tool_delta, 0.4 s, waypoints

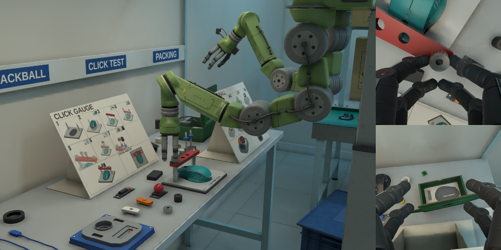R 115 197 1882, -57 74 35, 53 0 85, 74, tips 18 -45 146, 18 45 147, -18 45 147, -18 -45 147. L -56 462 1321, 0 100 0, 3 0 -100, 23, tips 19 20 147, 18 -19 147, -18 -8 143, -18 7 143. Base. Camera 562, 0 25 97, 100 -1 0

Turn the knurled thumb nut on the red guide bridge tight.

R500500500500500500501t500500500i500500500m500499500r500500500 L507484500500500608485t500488496i500512496m500502499r500497499 B500500500
